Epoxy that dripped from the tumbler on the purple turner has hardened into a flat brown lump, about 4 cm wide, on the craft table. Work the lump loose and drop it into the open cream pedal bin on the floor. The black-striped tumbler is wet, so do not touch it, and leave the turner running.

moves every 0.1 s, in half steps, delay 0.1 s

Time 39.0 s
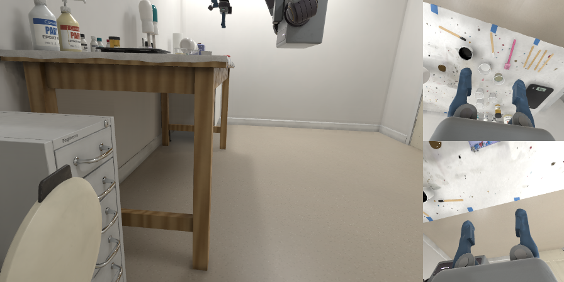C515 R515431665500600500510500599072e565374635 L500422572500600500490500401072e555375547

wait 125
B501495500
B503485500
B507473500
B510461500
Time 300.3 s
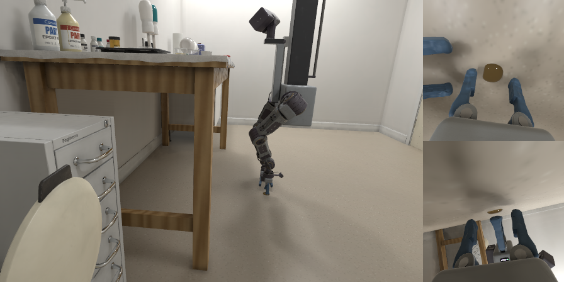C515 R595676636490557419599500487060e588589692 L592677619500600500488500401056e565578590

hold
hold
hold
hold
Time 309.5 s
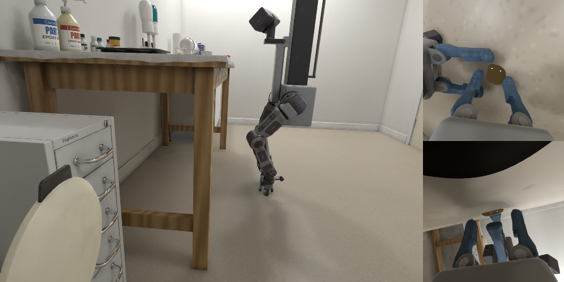C515 R592678621490555417599500488060e590591684 L592678619505591542491542410036e559579574

hold
hold
hold
hold
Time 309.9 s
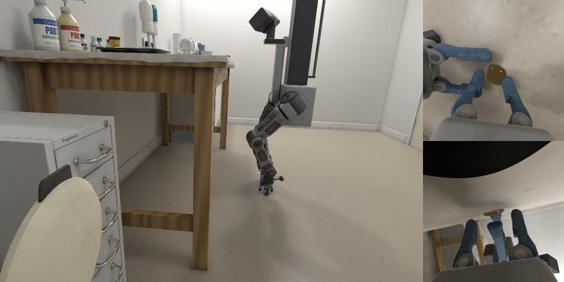C515 R592677623490555417599500488060e590591684 L592678619505593537490538408029e559579575

hold
hold
hold
R500500500
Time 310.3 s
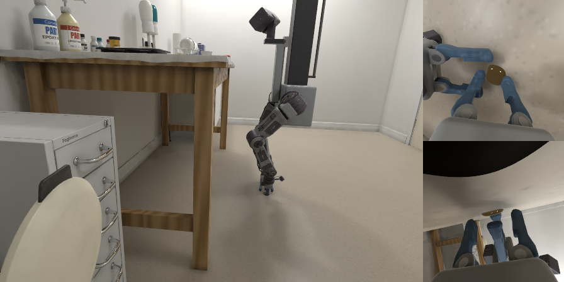C515 R592677622490555417599500488060e590591684 L592678619505593538491538408029e559579575

hold
hold
hold
hold
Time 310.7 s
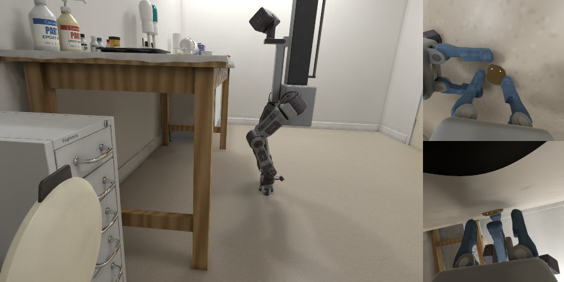C515 R592677622490555417599500488060e590591684 L592678619505593538491538408029e559579575

hold
hold
hold
hold
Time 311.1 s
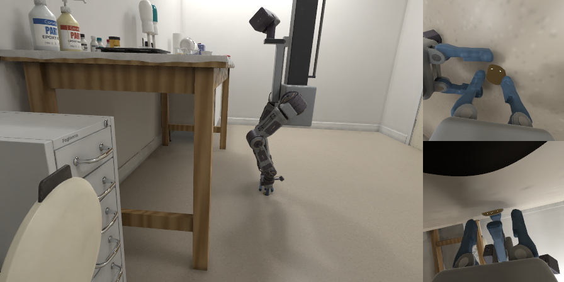C515 R592677622490555417599500488060e590591684 L592678619505593538491538408029e559579575

hold
hold
hold
hold
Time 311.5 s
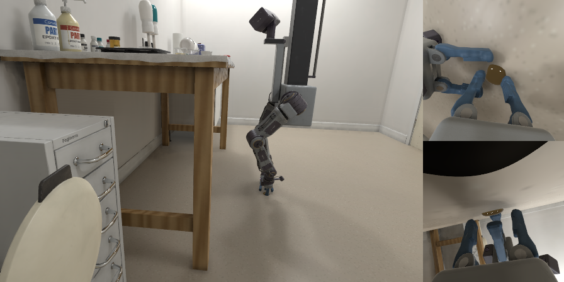C515 R592677622490555417599500488060e590591684 L592678619505593538491538408029e559579575

hold
hold
hold
hold
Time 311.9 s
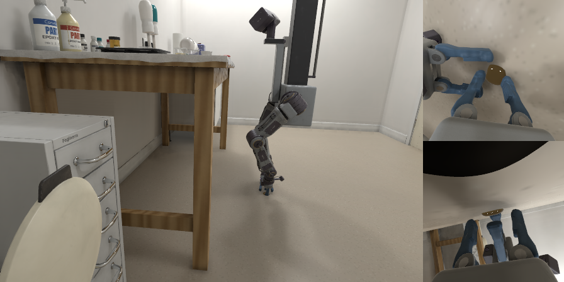C515 R592677622490555417599500488060e590591684 L592678619505593538491538408029e559579575

hold
hold
hold
hold
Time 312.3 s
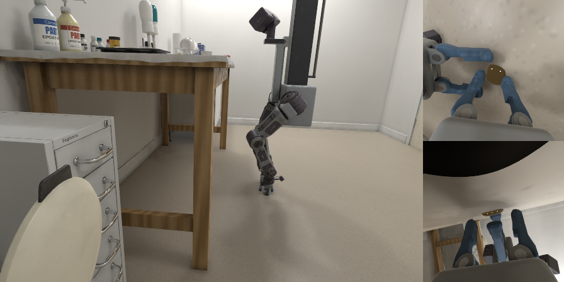C515 R592677622490555417599500488060e590591684 L592678619505593538491538408029e559579575

hold
hold
hold
hold
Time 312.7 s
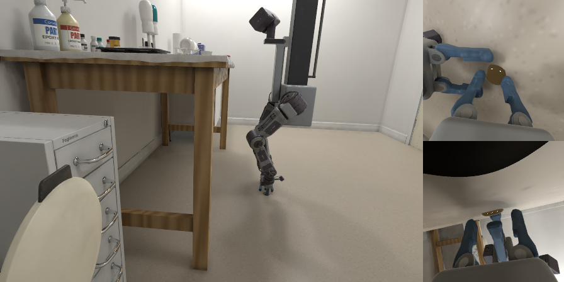C515 R592677622490555417599500488060e590591684 L592678619505593538491538408029e559579575

hold
hold
hold
hold
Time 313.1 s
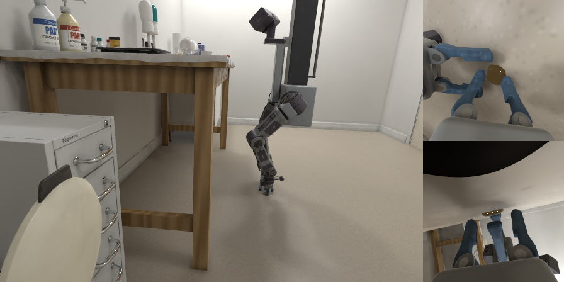C515 R592677622490555417599500488060e590591684 L592678619505593538491538408029e559579575

hold
hold
hold
hold
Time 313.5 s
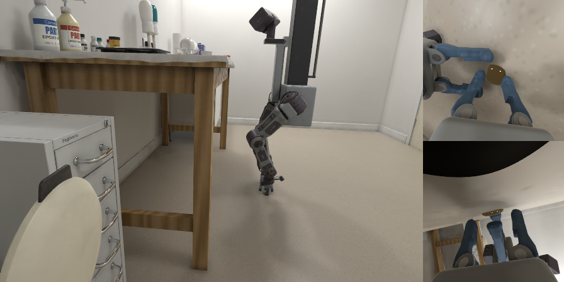C515 R592677622490555417599500488060e590591684 L592678619505593538491538408029e559579575

hold
hold
hold
hold
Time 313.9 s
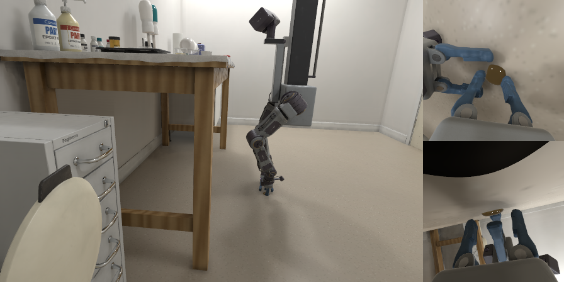C515 R592677622490555417599500488060e590591684 L592678619505593538491538408029e559579575

hold
hold
hold
hold
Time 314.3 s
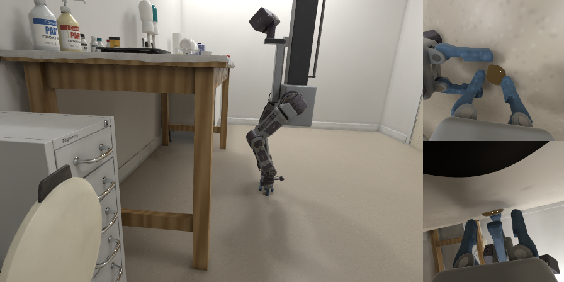C515 R592677622490555417599500488060e590591684 L592678619505593538491538408029e559579575

hold
hold
hold
hold
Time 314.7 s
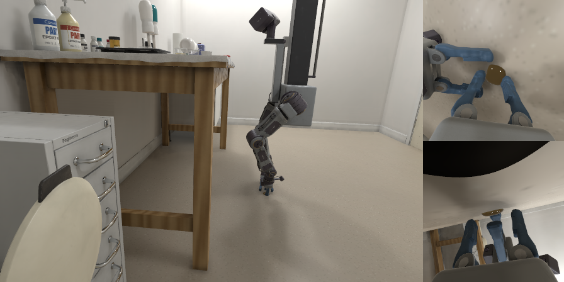C515 R592677622490555417599500488060e590591684 L592678619505593538491538408029e559579575

hold
hold
hold
hold
